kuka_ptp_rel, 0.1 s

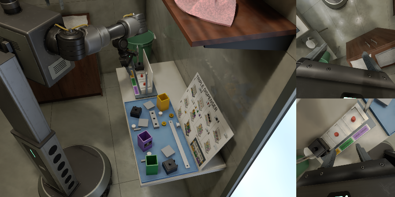R joints 82 16 -118 85 -74 -16 58, 529 -237 957, 9 -30 -95, -97 -25 -1, 62. L joints 125 36 -126 98 -72 25 147, 540 330 1260, 0 0 -100, 0 100 0, 110. Torso joints 935. Camera -493 -888 1941, 62 32 -72, 47 -88 1

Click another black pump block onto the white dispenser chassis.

R: PTP_REL {A1 0.73, A2 1.79, A3 -1.21, A4 3.10, A5 0.45, A6 1.33, A7 8.35}
L: PTP_REL {A1 0.19, A2 -0.01, A3 0.03, A4 0.03, A5 -0.12, A6 0.14, A7 0.00}
SET_torso({t1 -1.5})
